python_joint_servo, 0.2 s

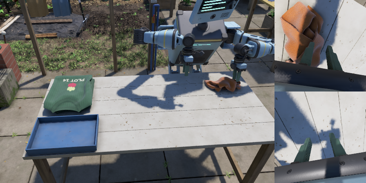R joints 152 43 -97 112 -75 91 -20, 485 -183 997, 17 -1 -99, 99 -2 17, 44. L joints 127 51 -83 132 85 -95 -2, 433 198 893, 22 2 -98, 97 13 22, 30. Torso joints 312. Base. Camera 1657 -567 1798, -78 5 -63, 7 100 0
right.servo_j([2.647, 0.747, -1.689, 1.953, -1.313, 1.587, -0.356])
right.gripper.move(0.044)
left.servo_j([2.211, 0.888, -1.454, 2.296, 1.488, -1.651, -0.036])
left.gripper.move(0.030)
torso.move(0.312)
base.move(0.000, 0.000, 0.000)

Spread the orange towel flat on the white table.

right.servo_j([2.648, 0.746, -1.689, 1.953, -1.313, 1.587, -0.355])
left.servo_j([2.202, 0.938, -1.458, 2.401, 1.405, -1.631, -0.056])
